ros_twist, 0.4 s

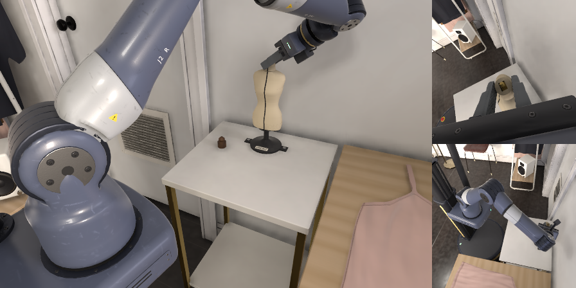R 633 11 266, 2 78 -62, 100 -3 -1, 28. Base. Camera -46 -388 507, 63 57 -54, 64 -76 -5

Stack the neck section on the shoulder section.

twist: {linear: {x: 0.000, y: 0.000, z: -0.003}, angular: {x: 0.00, y: -0.02, z: 0.00}}
gripper: {position: 0.046}
cmd_vel: {linear: {x: 0.000, y: 0.000}, angular: {z: 0.000}}
